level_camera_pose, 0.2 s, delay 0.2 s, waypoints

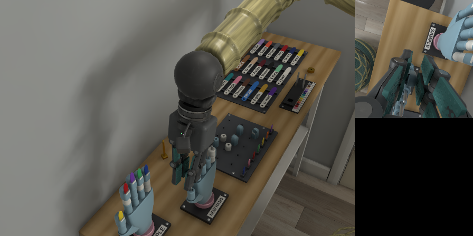R 1 607 492, -11 98 -18, -84 1 54, 17. Camera 791, -2 67 74, 100 3 0
R500652373489598482416501554017

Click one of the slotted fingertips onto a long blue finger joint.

R500657373489598481416501554000
